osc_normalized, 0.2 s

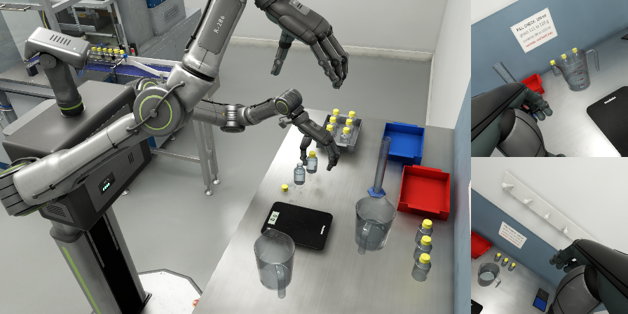R 707 68 682, 0 0 -100, 100 0 0, 114, tips 18 -13 147, 25 124 148, 5 125 149, -15 125 145, -33 123 122. L 667 416 146, 5 -17 -98, -100 3 -6, 70, tips 18 -13 148, 25 -101 149, 5 -101 149, -14 -101 144, -31 -99 132. Camera 896 -684 1073, -35 70 -62, 92 39 -8

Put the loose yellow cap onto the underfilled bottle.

[0.000, 0.000, 0.000, 0.000, 0.000, 0.000, -1.00, 0.000, 0.000, 0.000, 0.000, 0.000, 0.000, 0.000, 0.000, 0.000, 0.000, 0.000, 0.000, 0.000, 0.000, 0.000, -0.141, -0.022, -0.029, 0.078, 0.045, -0.322, -0.17, -0.005, 0.053, 0.003, 0.000, -0.009, 0.000, 0.000, 0.008, 0.000, 0.000, 0.007, 0.000, -0.001, -0.008, -0.001]
